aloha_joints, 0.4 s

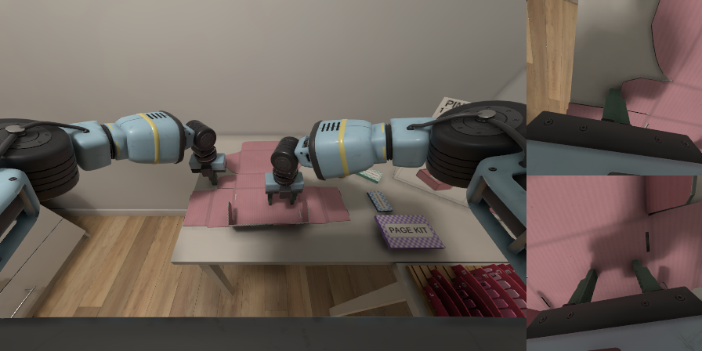R joints 121 14 -118 84 98 -63 65, 524 -61 15, 0 0 -100, 4 -100 0, 64. L joints 117 21 -117 66 102 -66 44, 613 183 12, 1 0 -100, 4 -100 0, 0. Torso joints 412. Base. Head 0 48. Camera 187 1 517, 67 0 -74, 0 -100 0
[2.046, 0.375, -2.042, 1.154, 1.777, -1.152, 0.775, 0.00, 2.106, 0.238, -2.068, 1.466, 1.710, -1.105, 1.139, 0.58, 0.412, 0.000, 0.000, 0.000, -0.001, 0.837]

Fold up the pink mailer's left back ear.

[2.007, 0.483, -1.927, 1.188, 1.865, -1.079, 0.657, 0.00, 2.078, 0.230, -2.078, 1.445, 1.702, -1.086, 1.130, 0.58, 0.411, 0.000, 0.000, 0.000, -0.001, 0.837]
